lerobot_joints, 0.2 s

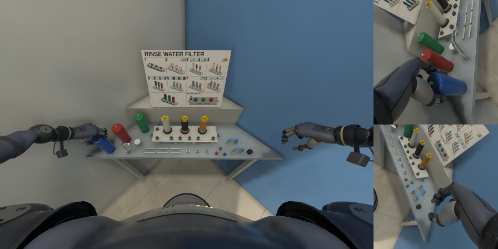R joints 35 115 -63 124 127 -27 -50, 343 -417 283, 0 0 -100, 79 61 0, 25, tips 15 27 125, 23 66 126, 7 67 126, -10 41 66, -21 39 60. L joints 27 85 -60 91 123 -30 -77, 444 478 138, 13 12 -98, -64 77 0, 52, tips 15 -12 124, 24 -79 126, 6 -79 125, -10 -40 66, -22 -39 59. Torso joints 886. Base. Head 0 55. Camera 122 0 736, 57 0 -82, 0 -100 0
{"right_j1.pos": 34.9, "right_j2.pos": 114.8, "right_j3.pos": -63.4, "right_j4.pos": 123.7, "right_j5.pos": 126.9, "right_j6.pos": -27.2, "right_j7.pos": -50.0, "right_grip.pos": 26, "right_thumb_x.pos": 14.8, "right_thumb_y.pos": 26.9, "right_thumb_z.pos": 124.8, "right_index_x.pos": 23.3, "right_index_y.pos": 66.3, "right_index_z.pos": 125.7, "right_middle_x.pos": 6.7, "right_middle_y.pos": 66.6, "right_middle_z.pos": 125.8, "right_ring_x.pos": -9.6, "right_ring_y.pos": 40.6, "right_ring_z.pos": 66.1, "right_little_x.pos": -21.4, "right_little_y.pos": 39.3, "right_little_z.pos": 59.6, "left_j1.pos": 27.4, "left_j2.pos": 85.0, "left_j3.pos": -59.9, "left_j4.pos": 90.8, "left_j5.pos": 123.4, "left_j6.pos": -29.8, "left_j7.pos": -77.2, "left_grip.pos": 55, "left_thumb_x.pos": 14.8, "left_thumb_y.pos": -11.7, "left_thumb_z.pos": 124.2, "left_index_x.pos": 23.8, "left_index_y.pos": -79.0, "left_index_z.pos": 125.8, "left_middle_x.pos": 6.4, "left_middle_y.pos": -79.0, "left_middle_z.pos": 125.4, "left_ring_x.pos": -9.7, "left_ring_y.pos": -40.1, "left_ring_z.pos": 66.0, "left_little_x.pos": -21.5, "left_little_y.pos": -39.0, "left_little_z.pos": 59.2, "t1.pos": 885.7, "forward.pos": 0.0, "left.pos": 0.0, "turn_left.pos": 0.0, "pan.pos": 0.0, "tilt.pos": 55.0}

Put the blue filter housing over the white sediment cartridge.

{"right_j1.pos": 34.9, "right_j2.pos": 114.8, "right_j3.pos": -63.4, "right_j4.pos": 123.6, "right_j5.pos": 127.0, "right_j6.pos": -27.2, "right_j7.pos": -50.1, "right_grip.pos": 26, "right_thumb_x.pos": 14.9, "right_thumb_y.pos": 26.8, "right_thumb_z.pos": 124.8, "right_index_x.pos": 23.1, "right_index_y.pos": 66.9, "right_index_z.pos": 125.7, "right_middle_x.pos": 6.7, "right_middle_y.pos": 67.1, "right_middle_z.pos": 125.8, "right_ring_x.pos": -9.6, "right_ring_y.pos": 40.7, "right_ring_z.pos": 65.8, "right_little_x.pos": -21.2, "right_little_y.pos": 39.3, "right_little_z.pos": 59.7, "left_j1.pos": 27.5, "left_j2.pos": 85.1, "left_j3.pos": -59.9, "left_j4.pos": 90.9, "left_j5.pos": 123.3, "left_j6.pos": -29.8, "left_j7.pos": -77.0, "left_grip.pos": 38, "left_thumb_x.pos": 16.8, "left_thumb_y.pos": -34.7, "left_thumb_z.pos": 120.2, "left_index_x.pos": 22.8, "left_index_y.pos": -68.0, "left_index_z.pos": 123.8, "left_middle_x.pos": 6.4, "left_middle_y.pos": -69.0, "left_middle_z.pos": 122.4, "left_ring_x.pos": -9.8, "left_ring_y.pos": -39.8, "left_ring_z.pos": 63.4, "left_little_x.pos": -20.4, "left_little_y.pos": -38.9, "left_little_z.pos": 56.9, "t1.pos": 885.7, "forward.pos": 0.0, "left.pos": 0.0, "turn_left.pos": 0.0, "pan.pos": 0.0, "tilt.pos": 55.0}
